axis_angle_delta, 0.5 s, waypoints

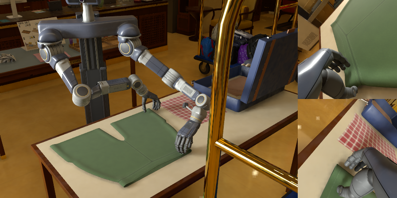R 143 304 23, 0 -2 -100, -42 91 -2, 50, tips 15 14 124, 21 79 126, 4 79 125, -12 80 122, -27 82 109. L 582 374 25, 8 0 -100, -43 90 -4, 50, tips 15 -15 124, 21 -79 125, 4 -79 125, -12 -80 122, -27 -82 109. Base. Camera 1728 -45 866, -88 19 -43, 22 97 -2

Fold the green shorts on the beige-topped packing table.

right position: -0.1 0.0 -0.1; rotation: 0.99 -0.10 0.05 0.1; gripper: 5.0; thumb: 0.0 0.0 0.0; middle: 0.0 0.0 0.0; ring: 0.0 0.0 0.0
left position: 0.1 -0.2 -0.2; rotation: -0.71 0.71 -0.04 0.1; gripper: 5.0; thumb: 0.0 0.0 0.0; index: 0.0 -0.1 0.0; middle: 0.0 0.0 0.0; ring: 0.0 0.0 0.0
base: 0.0 0.0 0.0
